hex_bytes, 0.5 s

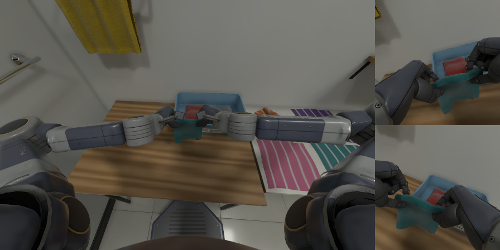R 46 423 343, -41 90 16, 2 -16 99, 0, tips 14 37 123, 16 60 125, 7 45 63, -10 43 56, -22 42 51. L -46 422 338, 39 90 20, 13 16 -98, 0, tips 18 -36 123, 16 -58 124, 7 -45 63, -10 -43 56, -22 -42 51. Base. Head 0 52. Camera 615, 0 79 61, 100 0 0

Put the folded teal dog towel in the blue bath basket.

3DD8076157857D18C4FFF800800800800800800800800800800800800800800800C3184C9C07EF81B8BCFFF800800800800800800800800800800800800800800800800800800800800
